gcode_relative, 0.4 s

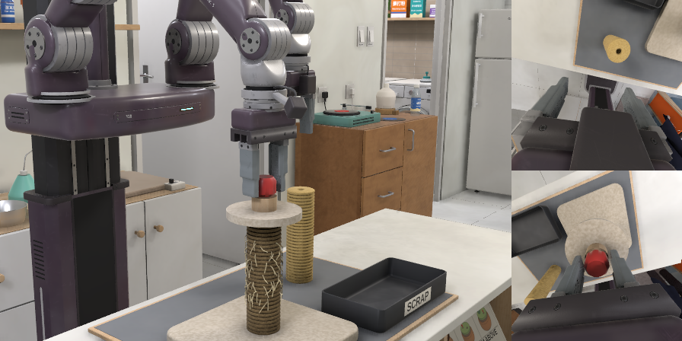R 553 -182 271, 0 1 -100, -20 -98 -1, 45. L 393 129 308, 0 0 -100, 0 -100 0, 94. Base. Camera 1159 -997 508, -59 78 -20, 79 61 0

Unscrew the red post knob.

T1 G91 G1 X-1.1 Y-1.4 Z0.8 A0.1 B0.1 C-32.9 S45.4
